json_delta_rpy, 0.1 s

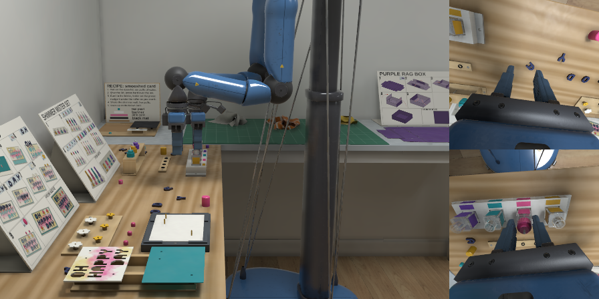R 332 21 86, 0 0 -100, -13 99 0, 34. L 384 258 126, 0 0 -100, 1 100 0, 40. Base. Camera 250 1959 536, -1 -97 -23, -100 1 1

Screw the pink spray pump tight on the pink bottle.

{"right": {"position": {"x": 0.1, "y": 0.1, "z": -0.3}, "rotation": {"roll": 0.0, "pitch": 0.0, "yaw": 12.7}}}
